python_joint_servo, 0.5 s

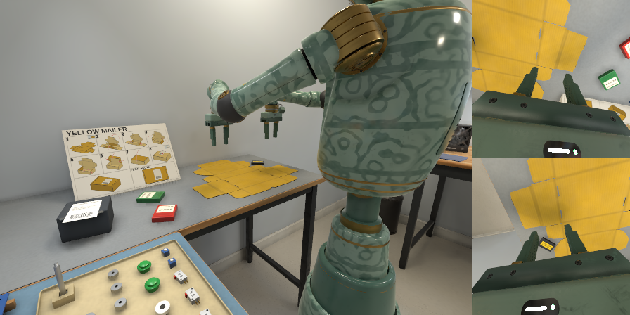R joints 64 35 -65 95 110 -123 107, 473 -187 197, 0 -1 -100, 20 98 -1, 50. L joints 63 14 -53 71 100 -131 78, 539 120 202, 0 0 -100, 21 98 0, 50. Torso joints 471. Base. Camera -108 780 374, 62 -74 -25, -77 -64 -1
right.servo_j([1.111, 0.609, -1.137, 1.655, 1.914, -2.146, 1.875])
right.gripper.move(0.050)
left.servo_j([1.101, 0.246, -0.930, 1.233, 1.749, -2.283, 1.353])
left.gripper.move(0.050)
torso.move(0.471)
base.move(0.000, 0.000, 0.000)

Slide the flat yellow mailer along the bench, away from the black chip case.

right.servo_j([1.321, 0.674, -1.415, 1.689, 1.940, -1.899, 1.813])
left.servo_j([1.236, 0.332, -1.172, 1.280, 1.845, -2.089, 1.339])
torso.move(0.426)
